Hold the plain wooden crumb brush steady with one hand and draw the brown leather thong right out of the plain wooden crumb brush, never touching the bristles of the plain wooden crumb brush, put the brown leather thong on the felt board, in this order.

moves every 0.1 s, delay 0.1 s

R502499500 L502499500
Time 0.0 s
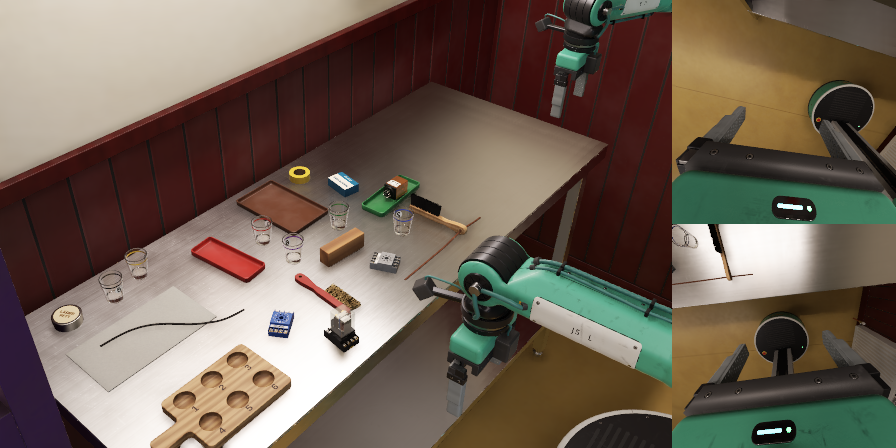C537 R623678599500600500561500579110e700636650 L549701426500600500561500580110e626647372

B502503497
B506512488
B511524477
B517535466
L497502498 B523544458
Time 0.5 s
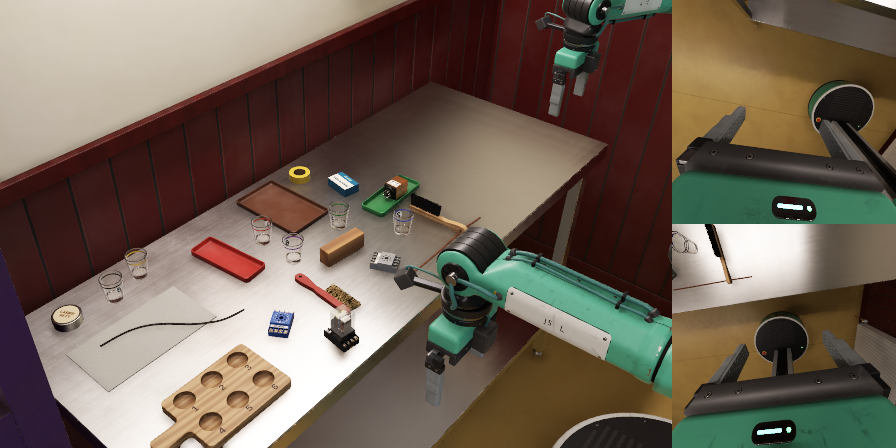C537 R622678600499600500565500576110e700636647 L540700431499600500564500576110e616647372

B526551451
R500500500 B528554447
B528554446
B527552449
B525548453
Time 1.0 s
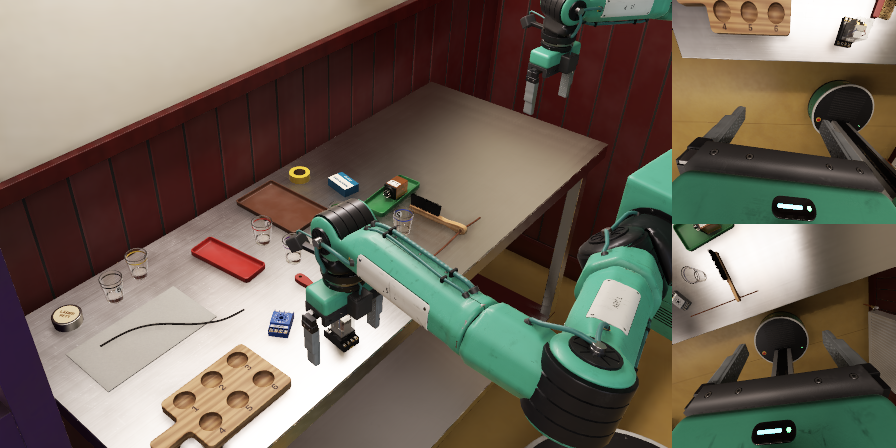C537 R611678601500600500578500562110e699636634 L498701451500600500578500563110e565647379

B521541460
B516532469
B510520480
B504508492
hold
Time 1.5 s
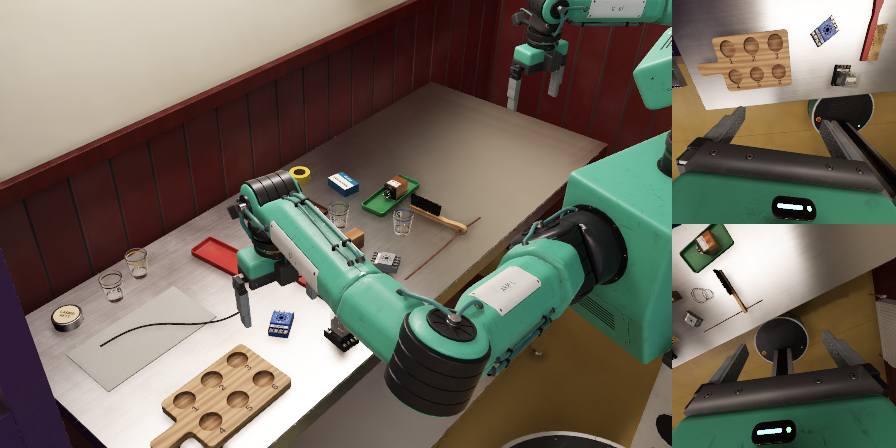C537 R606678604500600500585500553110e697637624 L476701468500600500585500553110e529647389

hold
hold
hold
hold
hold
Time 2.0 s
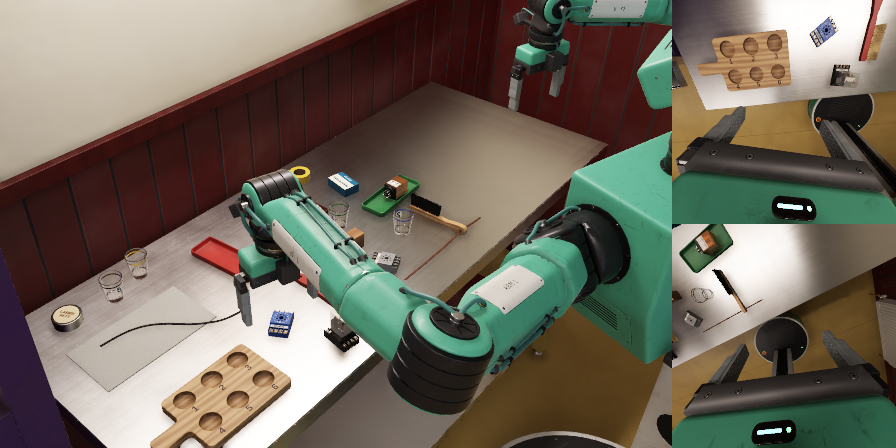C537 R606678603500600500585500553110e696636624 L476701467500600500585500553110e529647389

hold
hold
hold
R499502499 L505501505500502500500
R498505498500499500460 L511504513500505500460
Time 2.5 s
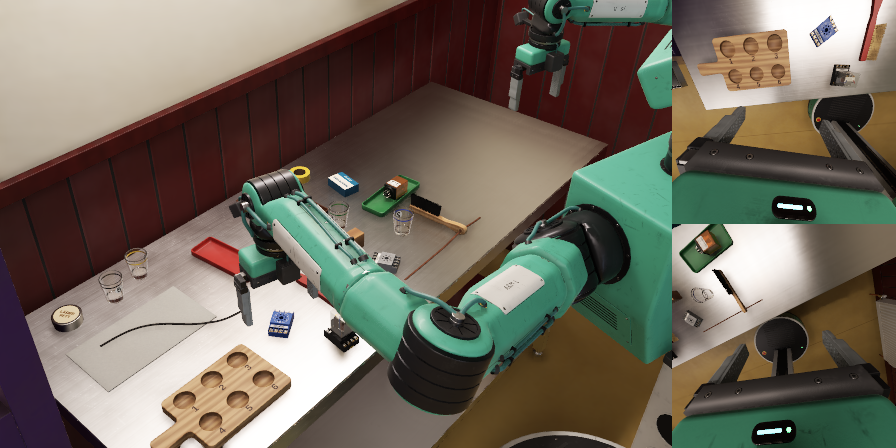C537 R606678603500600500585500553110e696636624 L477701467500600500585500553110e529647389

R495510498500498500460 L519508523500509500460
R492515497500498500460 L527511532500513500460
R488520496500497500460 L531513538500516500460
R485524495500496500471 L532515540500516500460
R484526494500496501500 L532515540500516500479
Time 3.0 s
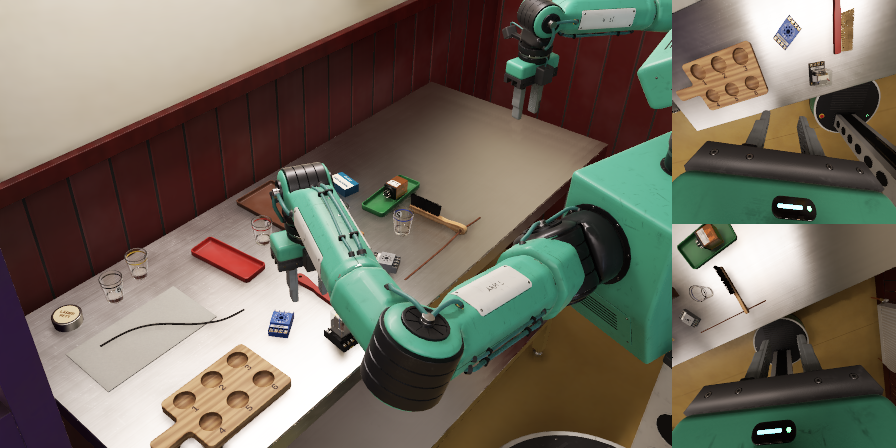C537 R601686602501600500583499557031e691639626 L489707483500600500594500533030e521651394

R484527494500497501500e482510503 L532514540500516500500
R484527494500496500500e481509502 L533514540501516500500
R484527494500496500500e479511502 L533515540501517500500
R484526495500496501500e480513502 L532515540500517500500
R484527495500496501500e481514502 L532514541500516500500
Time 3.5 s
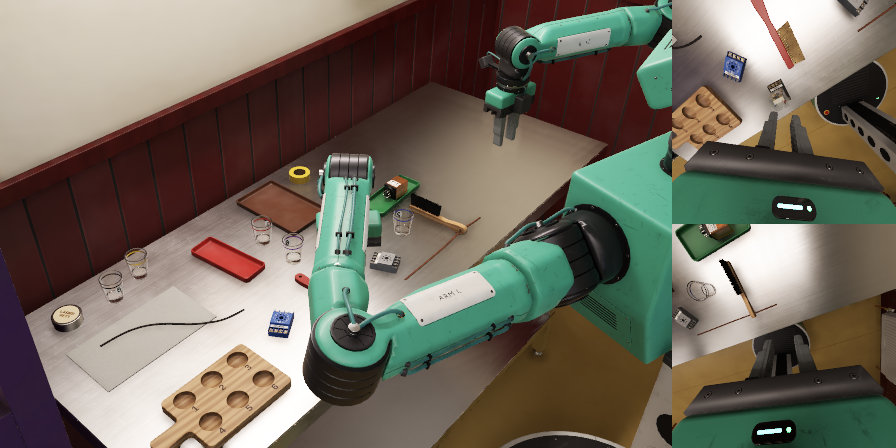C537 R591702599501600500578499562031e681645627 L506715505499600500600501503019e503668410

R484527494500496500500e479514501 L533514541500516500500e472559562
R484527494500496500500e478514500 L533514540500516500500e480550564
R484527494500496501500e479514500 L533514540500516500500e484534561
R484527494500496501500 L533515540500516500500e488518558
R484526494500496500500 L532514540500516500500e491505557
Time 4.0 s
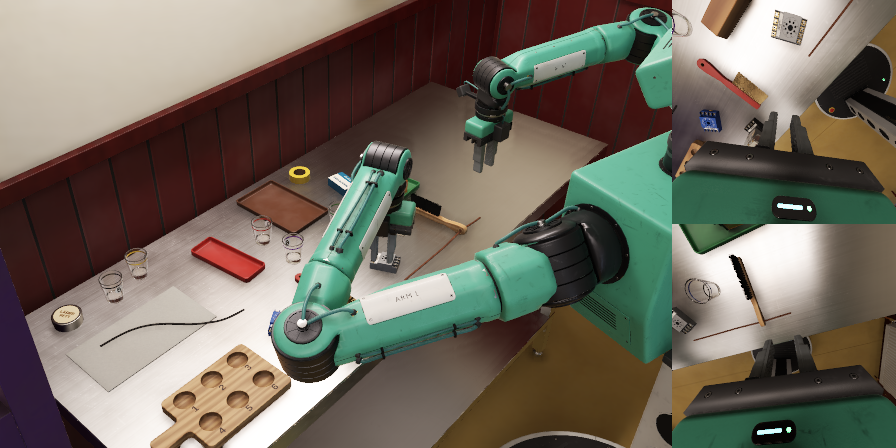C537 R581717596500600500573500568031e670652628 L524724527500600500596500473019e489696443

R483526495500497501500 L532514540500516499500e494499556
R484526494500497501500 L532514540501516499500e497496554
R485525495500496501500 L532515539501516500500e501503554
R487521495500496500500 L531514538501515500500e504503552
R490517496 L528513535500514500500e505498547
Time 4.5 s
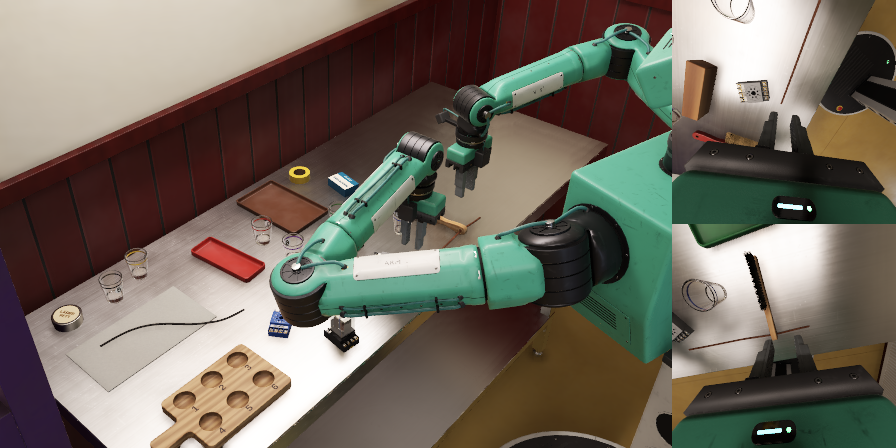C537 R572732594500600500568500573031e659660626 L541732549500600500583500445019e487697473

R494511497500499501500 L521509526500511500500
R497507498500499501500 L514505516501507500500
L507502507
L503500501
R501499499
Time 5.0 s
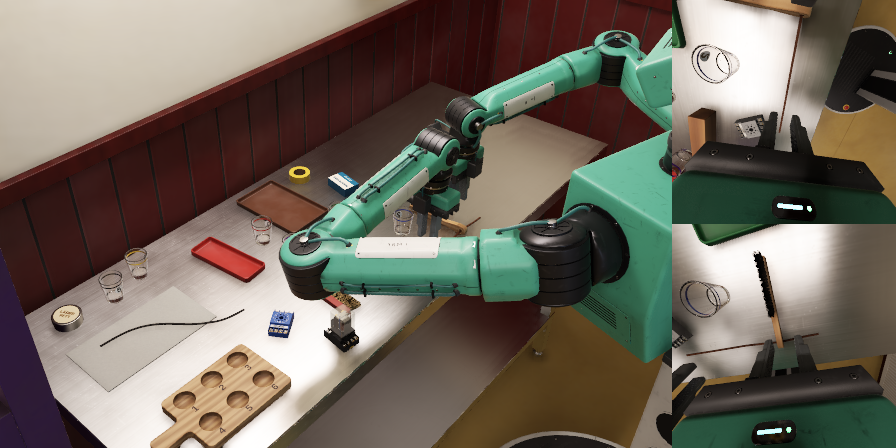C537 R569736593500600500567500574031e654664625 L549736559500600500575500434019e490697490

hold
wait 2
R502498500 L502498500
hold
R502498499
hold
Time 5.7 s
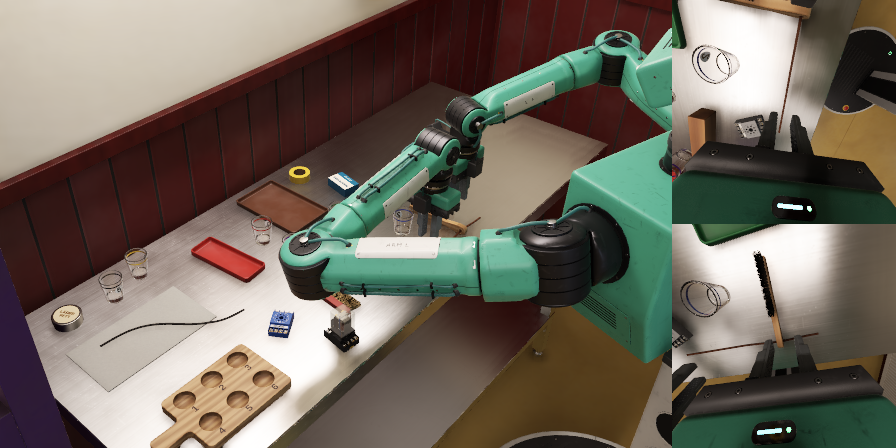C537 R569736593500600500567500574031e655664625 L549736560500600500575500434019e490697490

L501499499
hold
R500502498500499500500 L501501497
R497506495 L499505494
R496513494501499500500 L498512492
R497520495 L498520493
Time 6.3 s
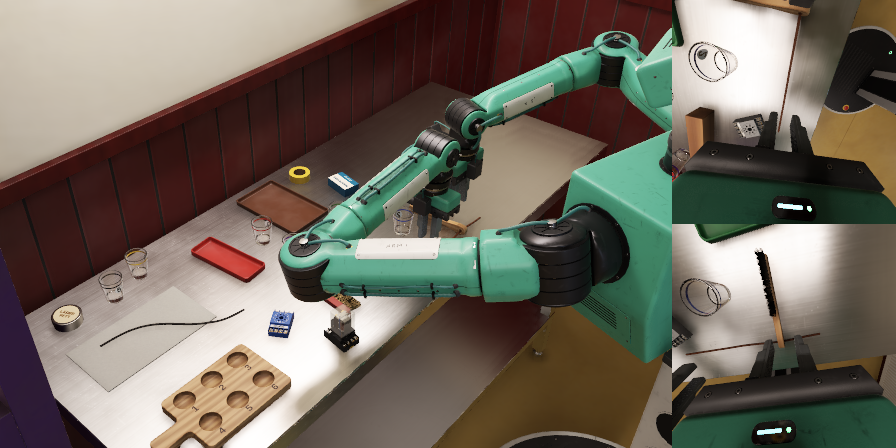C537 R568737592500600500566500575031e653664625 L549737558500600500575500434019e490698488

R499525497 L500525496
R501527499 L501527499
R502524500 L501524500500500500500
R502518500 L501518499
R501510500 L501510499
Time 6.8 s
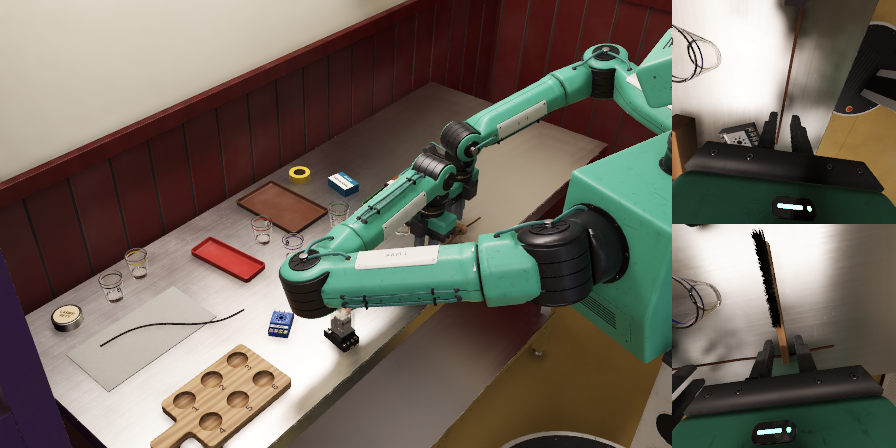C537 R567751591500600500566499575031e650672624 L548750557500600500575500434019e490704484

R501504499 L501504499500500500500
hold
hold
R501499499500500500470 L502498500
hold
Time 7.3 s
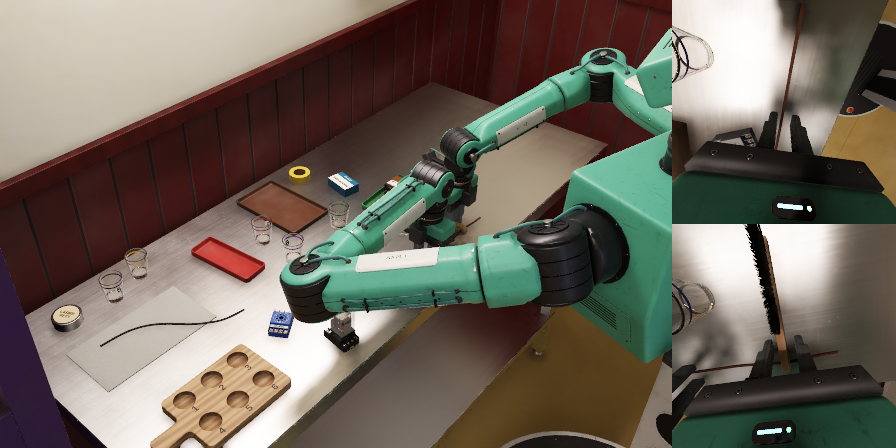C537 R567754591500600501566499575030e650673624 L548753556500600500575500434019e490705484

hold
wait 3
L501500500
L501502500
L501503500
L501503499
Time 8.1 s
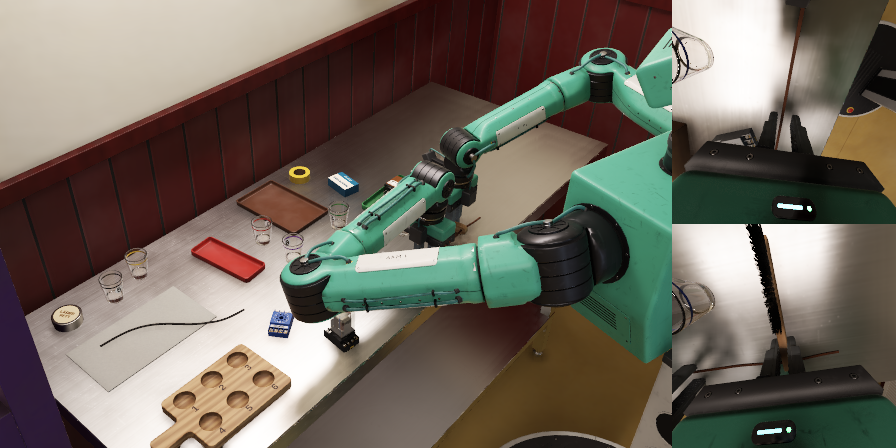C537 R567754591500600501566499575011e650673624 L548754557500600500575500434019e490705484

L501499500
hold
hold
hold
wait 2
L501499499500500500480
